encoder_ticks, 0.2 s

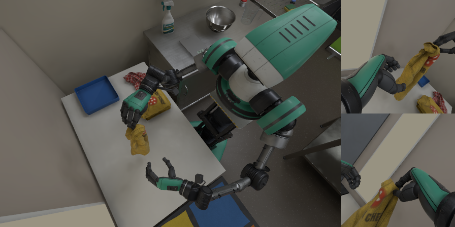R joints 54 20 -17 109 37 -68 8, 590 -80 1317, 60 33 -73, 63 36 69, 0, tips 16 36 124, 21 50 126, 8 50 127, -13 47 122, -28 49 110. L joints 45 30 -20 90 89 -58 27, 575 73 1195, -11 -91 -40, -97 19 -16, 52, tips 15 -14 124, 21 -80 125, 4 -80 125, -13 -81 122, -28 -83 109. Torso joints 346. Base. Camera 621 179 1916, -27 -34 -90, -84 54 5
2666,2271,1849,3284,2474,1276,2135,0,16,36,124,21,50,126,8,50,127,-13,47,122,-28,49,110,2556,2389,1817,3067,3066,1392,2351,52,15,-14,124,21,-80,125,4,-80,125,-13,-81,122,-28,-83,109,346,0,0,2048

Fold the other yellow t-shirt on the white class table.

2666,2282,1868,3265,2561,1287,2078,1,19,69,109,19,29,115,5,38,120,-12,48,122,-28,49,110,2564,2390,1819,3063,3077,1377,2354,52,15,-13,124,21,-81,125,4,-81,125,-13,-81,122,-28,-83,109,346,0,0,2048
